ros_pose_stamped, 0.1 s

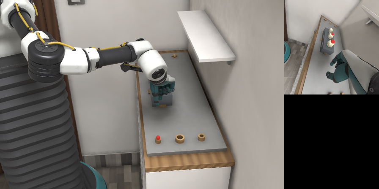R 397 -477 128, 0 -1 -100, 71 71 -1, 13, tips 15 27 125, 15 66 125, 6 44 74, -10 40 66, -21 39 59. Base. Camera -85 -1355 796, 36 76 -54, 89 -45 -3
pose: {position: {x: 0.3966, y: -0.4768, z: 0.1284}, orientation: {x: 0.382, y: 0.924, z: -0.006, w: 0.004}}
gripper: {position: 0.0125}
thumb: {thumb_x: 0.0147, thumb_y: 0.0273, thumb_z: 0.1246}
index: {index_x: 0.0149, index_y: 0.0661, index_z: 0.1250}
middle: {middle_x: 0.0063, middle_y: 0.0436, middle_z: 0.0743}
ring: {ring_x: -0.0099, ring_y: 0.0400, ring_z: 0.0659}
little: {little_x: -0.0214, little_y: 0.0393, little_z: 0.0593}
base: {forward: 0.0000, left: 0.0000, turn_left: 0.000}

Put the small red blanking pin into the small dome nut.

pose: {position: {x: 0.3688, y: -0.5259, z: 0.1066}, orientation: {x: 0.296, y: 0.955, z: -0.005, w: 0.004}}
thumb: {thumb_x: 0.0144, thumb_y: 0.0272, thumb_z: 0.1239}
index: {index_x: 0.0147, index_y: 0.0663, index_z: 0.1250}
middle: {middle_x: 0.0062, middle_y: 0.0436, middle_z: 0.0744}
ring: {ring_x: -0.0102, ring_y: 0.0401, ring_z: 0.0663}
little: {little_x: -0.0212, little_y: 0.0393, little_z: 0.0592}
base: {forward: 0.0000, left: 0.0000, turn_left: -0.001}
